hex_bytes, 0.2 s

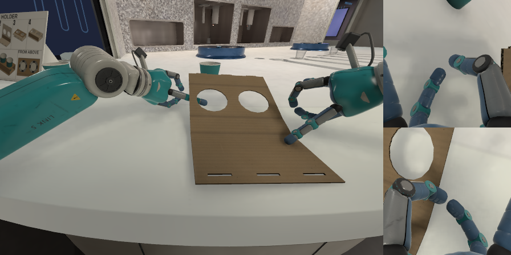R 227 137 306, -48 61 63, 69 70 -16, 5, tips 0 -9 111, 96 0 108, 0 9 111, -98 0 107. L -36 139 418, 55 41 73, 31 -91 28, 11, tips 0 12 123, 95 0 110, 0 -12 123, -95 0 109. Base. Head 0 31. Camera 1125, 0 52 85, 100 0 0

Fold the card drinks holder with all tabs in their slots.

7E38338307FA8197F1F6A800800800800800800800800800800800800800800800800800800EB0800800800800800800800800800800800800800800800800800
